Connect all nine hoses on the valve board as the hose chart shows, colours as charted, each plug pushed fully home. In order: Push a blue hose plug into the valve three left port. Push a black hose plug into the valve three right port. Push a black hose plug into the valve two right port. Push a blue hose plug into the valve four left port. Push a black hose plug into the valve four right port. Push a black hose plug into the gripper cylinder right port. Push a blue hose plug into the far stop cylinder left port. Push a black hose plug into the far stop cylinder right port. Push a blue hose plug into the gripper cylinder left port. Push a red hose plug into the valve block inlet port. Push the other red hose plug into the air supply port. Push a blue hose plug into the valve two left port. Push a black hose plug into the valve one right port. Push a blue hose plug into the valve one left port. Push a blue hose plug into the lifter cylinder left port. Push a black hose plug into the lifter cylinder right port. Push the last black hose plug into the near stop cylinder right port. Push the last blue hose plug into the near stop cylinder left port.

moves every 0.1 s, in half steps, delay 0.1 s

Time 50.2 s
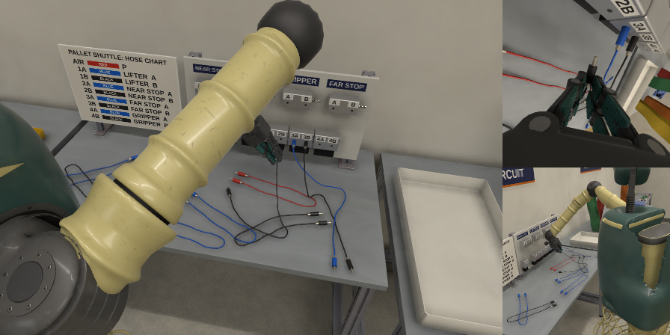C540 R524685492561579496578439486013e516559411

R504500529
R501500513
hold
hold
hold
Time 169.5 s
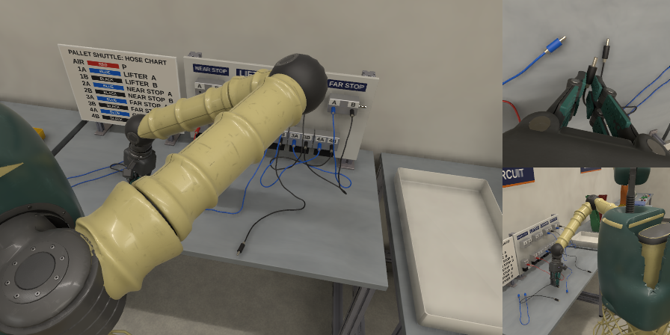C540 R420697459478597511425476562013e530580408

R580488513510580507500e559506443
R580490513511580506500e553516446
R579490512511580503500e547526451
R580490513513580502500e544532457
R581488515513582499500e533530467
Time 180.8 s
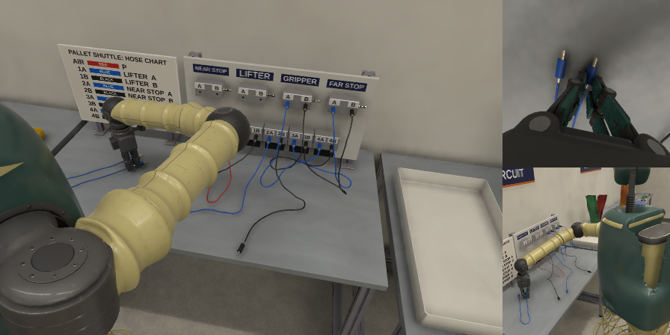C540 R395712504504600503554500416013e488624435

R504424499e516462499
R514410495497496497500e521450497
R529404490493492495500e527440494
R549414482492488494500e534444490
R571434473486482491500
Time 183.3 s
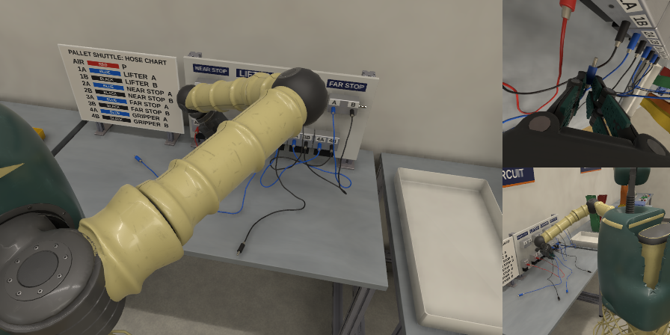C540 R491685498561579494578438486013e523590415

R506500530
R502500514
hold
hold
hold
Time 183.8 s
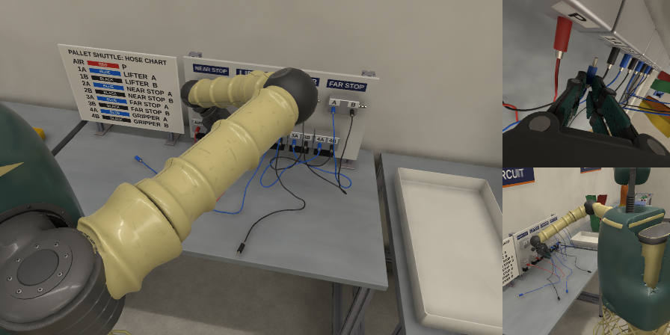C540 R492686503562579495578438486013e521591417

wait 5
R500500508
R501500518
R500502521
R502502520
R502500517500500500500
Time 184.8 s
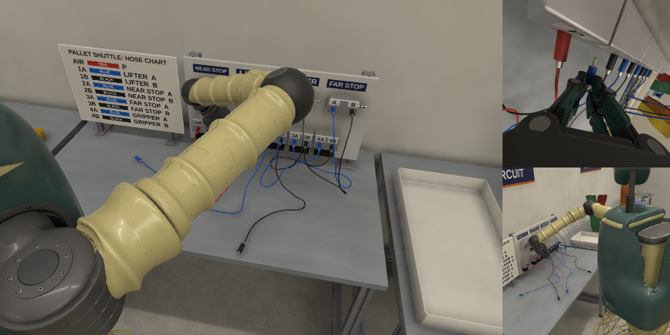C540 R492686507562579495578438486013e519591419

R504498516
R502500514e493508507
R501500513e497510503
hold
R501500504
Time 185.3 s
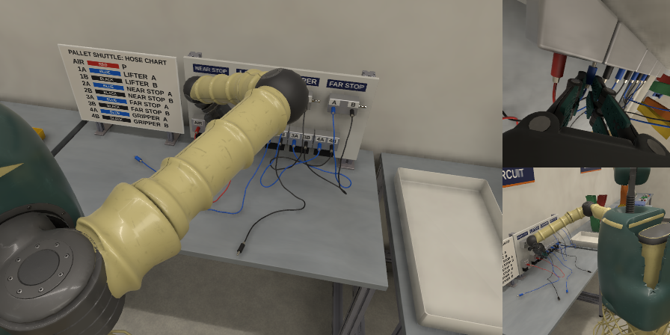C540 R493686510561579494578438486013e517593420

R500500503
hold
hold
R500500508
R502500517
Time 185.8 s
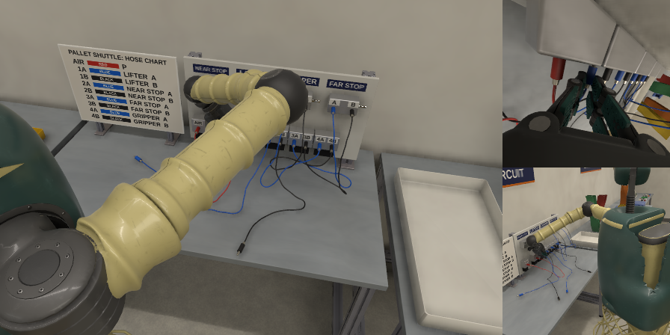C540 R493686511561579494578438486013e516593421

R502500520
R503500521
hold
hold
R501500504
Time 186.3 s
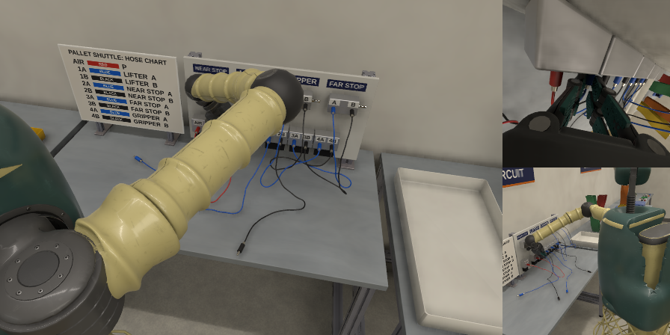C540 R493686513561579493578438486013e515594422

R500500497
R499500496
hold
hold
R497498497500500500515
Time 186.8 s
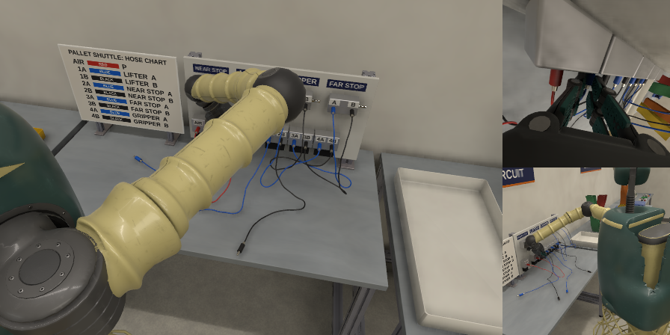C540 R493686513562579495578438486013e516593421

hold
hold
R500500500
R496496496
R486486485e507492493
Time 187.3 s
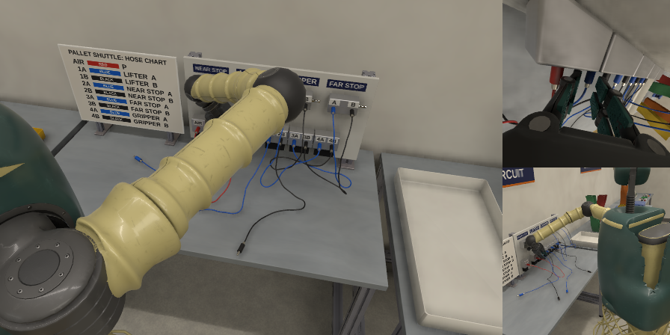C540 R493686512561579495578438486028e516592421

R474474475e509486492
R463466466e507474490
R449464468498494504500e506472492
R429472481500484511500e503480494
R408482495501472518500e499488499
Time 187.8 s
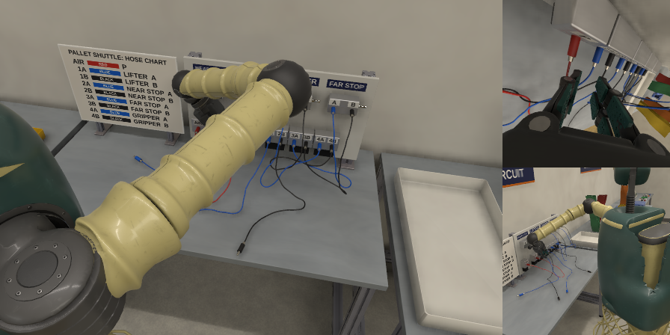C540 R480678505559581499581441491028e518586419

R388490505498462524500e494496503
R375492512496456528500e490508509
R366492514493454531500e485516514
R365494513490452531500e478520517
R364494511489450529500e475530520
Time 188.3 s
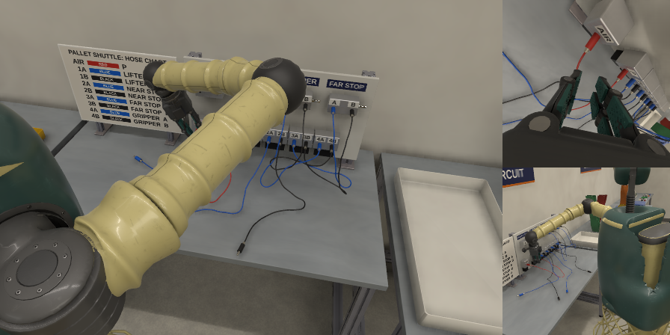C540 R447676507534593513589464528028e514588422

R365494513486450529500e466534525
R366496514485450528500e453534532
R374508510482454525500e449548533
R391524508484460521500e445552532
R412550508487468515500e448556529
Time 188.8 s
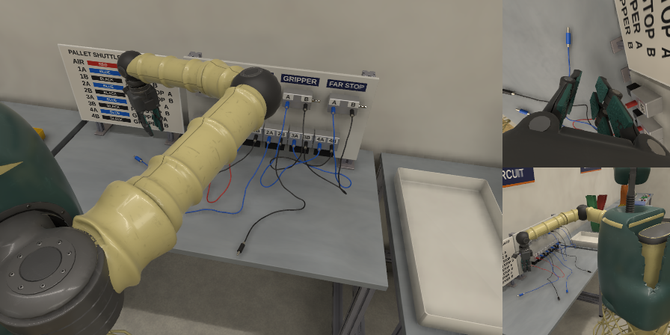C540 R412677510506600506573491568028e501599430

R435574506488476511500e454564523
R457584504493484507500e464560514
R476596500496490504500e479564506
R491580502e484544504
R496564498e490538501
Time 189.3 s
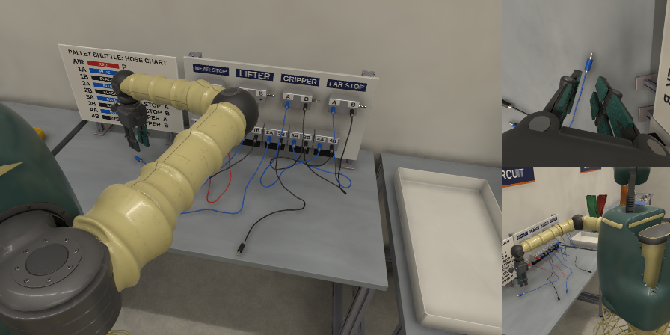C540 R402699511500600499563500578028e491615434

R500532500e500518497
hold
hold
R501498501
hold
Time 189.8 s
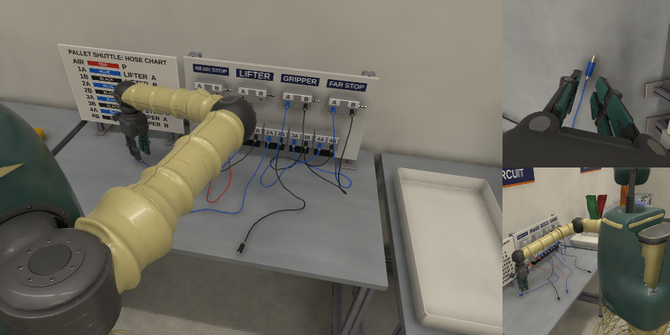C540 R402703511500600500563500578028e491617434

hold
R500512500
R500524500
R500534500
R501540499e496526498
R501536499e497528497
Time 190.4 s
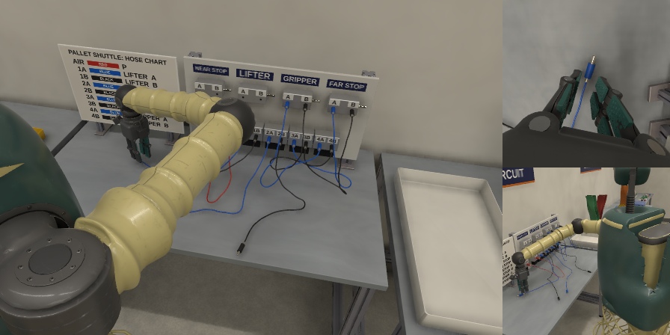C540 R402709511500600500563500578028e490621434

R501524501
R500512500
hold
hold
R500500500
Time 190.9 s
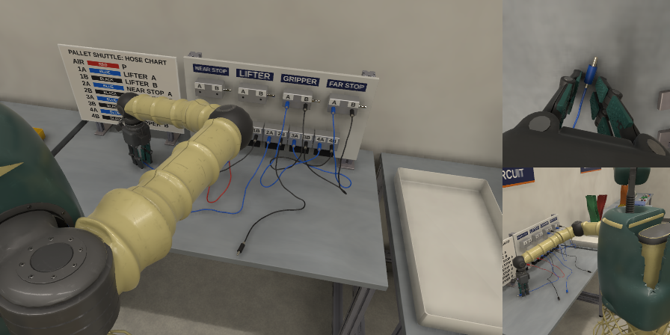C540 R402714511500600500563500578028e489623434

hold
hold
R500500500500500500472
hold
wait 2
R499490499
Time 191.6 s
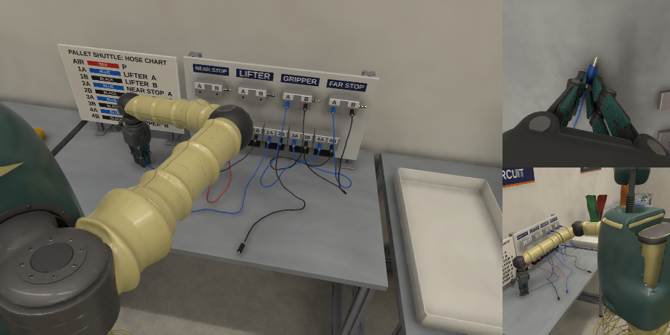C540 R402714511500600500563500578013e489623434

R500472500
R506454497500504500500e516474496
R515440489500508500500e530466491
R532436479500512500500e547460484
R550442468499518501500e563462474
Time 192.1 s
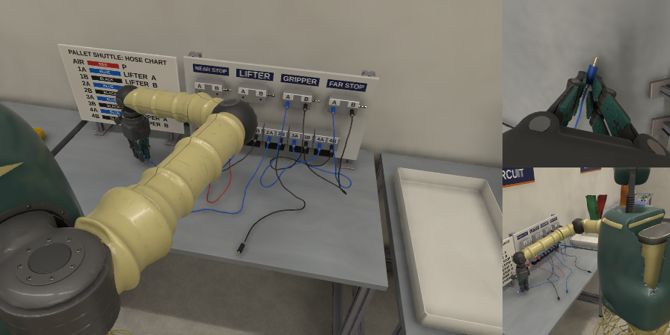C540 R404703509500600501566499575012e496616432

R567444458499524501500e578466464
R580444445497530500500e590462453
R590440442497534500500e594454446
R593438442497534500500e593460439
R597436449497534500500e586458434
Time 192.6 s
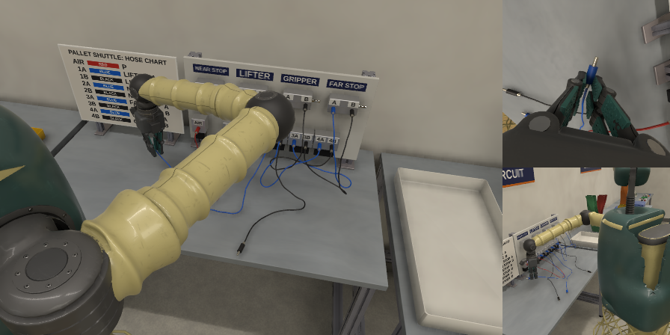C540 R425687496500600501583499555012e520604419

R600438455497536500500e582460433
R602438463497538500500e575460431
R606432476499536499500e567458434
R606438482497536500500e561468433
R608434493499536501500e552458436
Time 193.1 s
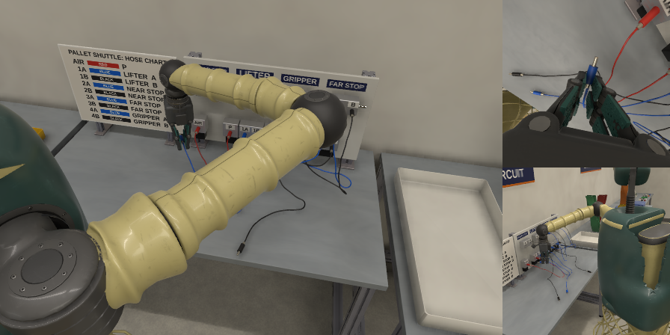C540 R452669486500600501597500525012e540594400

R608438499499536501500e545464440
R606436503499536499500e536468448
R595444506499532499500e530474453
R579452512499526499500e520476465
R561466520499520499500e508484485
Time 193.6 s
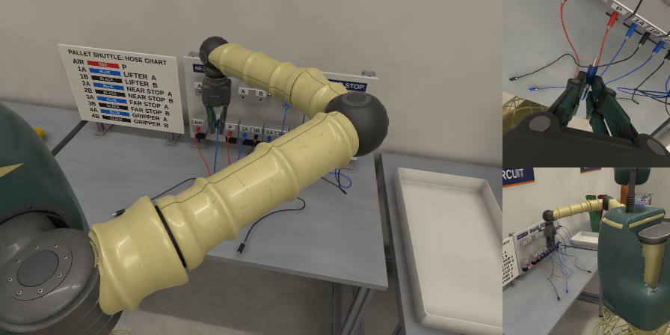C540 R480653486499600500600501492012e549586386

R548476532500514497500e499488499
R532484544501510499500e488496516
R519492553e479502530
R510500553e476506536
R507502546
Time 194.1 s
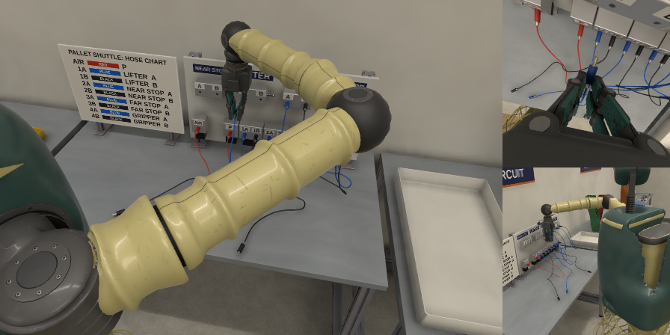C540 R490648497500600500598500482012e546585391

R504500531
hold
hold
hold
hold
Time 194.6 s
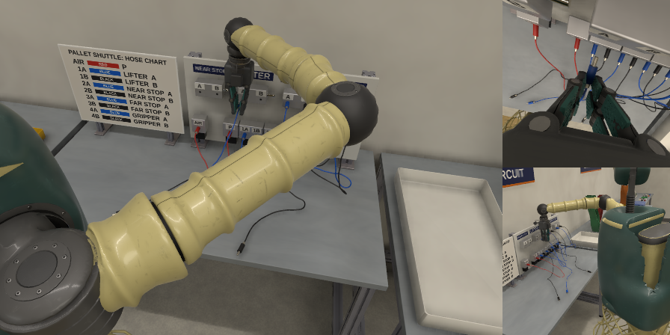C540 R491648503500600501598500482012e544585393

hold
hold
hold
hold
hold
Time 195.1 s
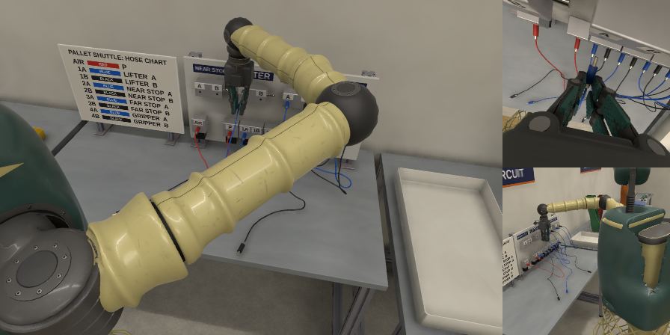C540 R491648503500600501598500483012e544585393

hold
hold
hold
R499500501
R498500510
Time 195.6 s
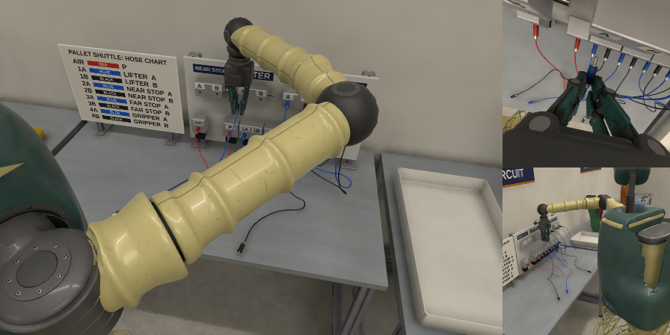C540 R491648503500600501598500483012e544585393

R501498518
R500498521497500500500
R502500520
R503500519
R501500516e493508510
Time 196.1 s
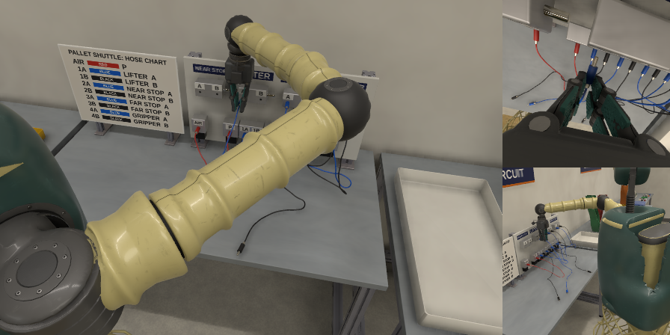C540 R492648507500600499598500483012e541585398

R501498516
R501500513501500499500
R501500507
hold
hold
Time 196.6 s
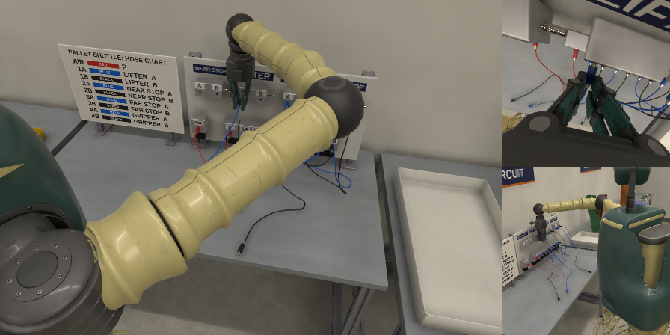C540 R492648510500600499598500483012e539586399

hold
hold
hold
hold
hold
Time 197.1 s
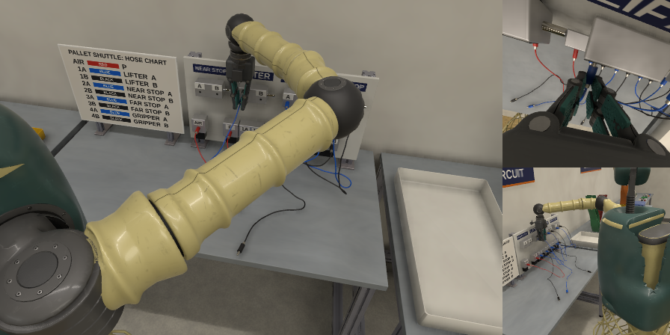C540 R492648510500600499598500483012e539586399

hold
R501500510
R502500517
R502500520
R503500521
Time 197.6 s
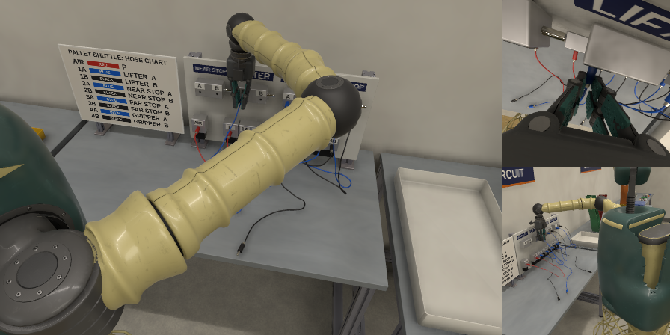C540 R492648512500600499598500483012e538586401

hold
hold
R500500503
R499500496
hold
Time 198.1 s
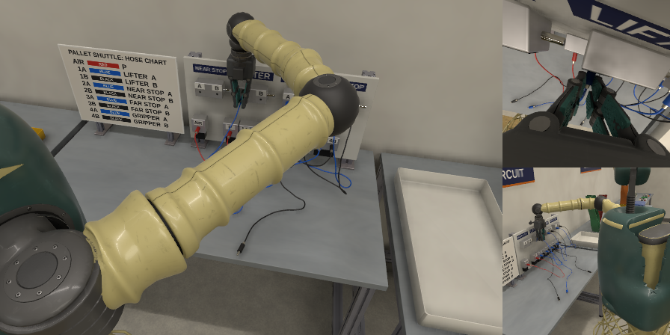C540 R492648513500600500598500483012e538585401

R499498496
hold
hold
R499498496500500500515
Re503508500
hold
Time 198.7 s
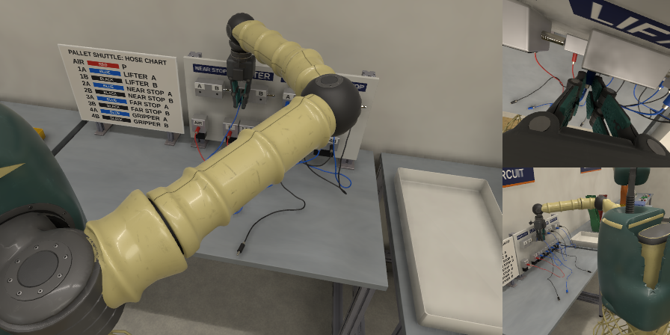C540 R492648512500600500598500483026e539586400

hold
R497496494
R495484483
R492472464500498500500
R487468450500496500500e524482467
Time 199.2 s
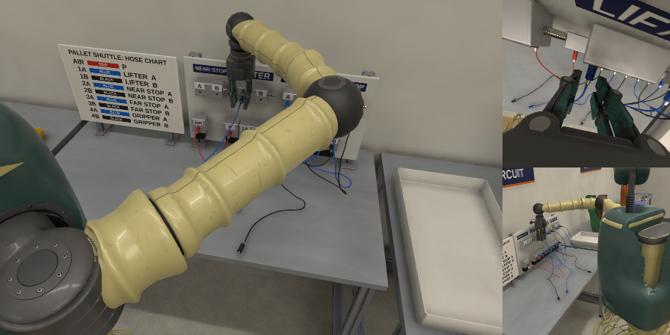C540 R492646509500600500599500483028e541584397

R474480439499486501500e527492464
R456504432499472501500e524500470
R440524422500460500500e525506469
R427536412500450500500e522514474
R418540404499446501500e518522481
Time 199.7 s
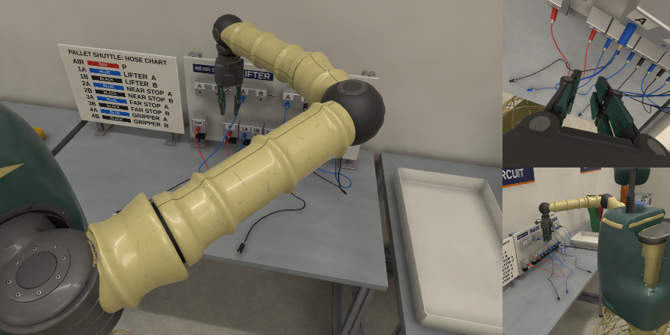C540 R481646491501600501600499507028e548584388

R418542402497444500500e516520482
R418544404497442500500e510520491
R415544404499442501500e504524499
R413546408499438501500e498522507
R409550415499434501500e489526521
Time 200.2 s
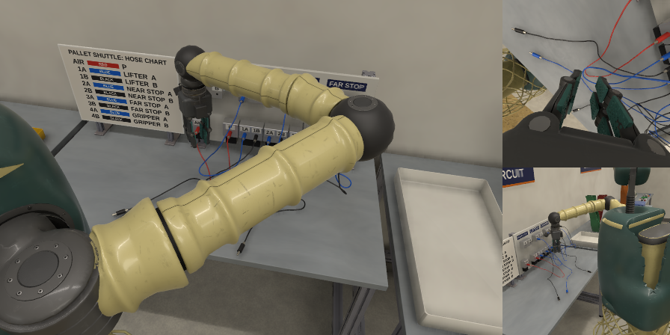C540 R458658464501600501582499557028e550589387

R407554428499430501500e482534533
R406556442499428501500e467532547
R408556459500428500500e461532555
R410554476500428500500e449536563
R414554489500426500500e446536563
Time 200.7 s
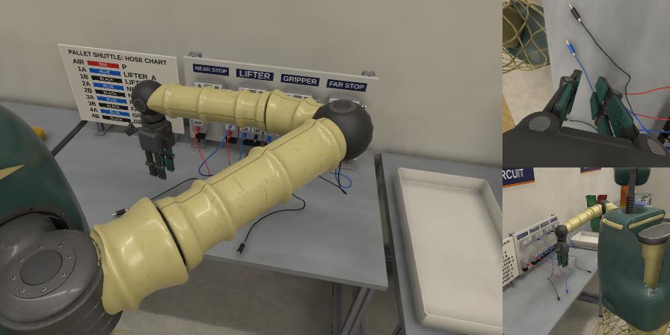C540 R434673448500600501528499596028e540597400

R416558501499426501500e439534564
R419556509500428500500e438530562
R420562511500430500500e434536561
R432568511501438501500
R449574509501454501500e453546535
